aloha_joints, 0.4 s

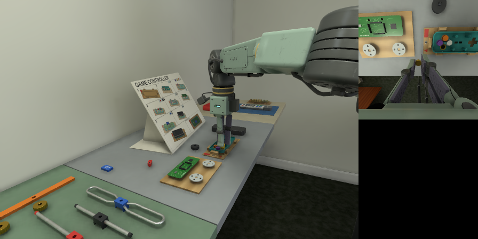R joints -51 106 84 123 74 87 -47, 613 -84 80, 0 1 -100, -42 -91 -1, 13. Torso joints 616. Base. Camera 657 561 342, 14 -95 -28, -99 -13 -4
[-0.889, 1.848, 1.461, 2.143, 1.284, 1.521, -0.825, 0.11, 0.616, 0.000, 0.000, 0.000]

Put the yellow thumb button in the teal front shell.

[-0.685, 1.832, 1.488, 2.095, 1.306, 1.512, -0.822, 0.09, 0.616, 0.000, 0.000, 0.000]
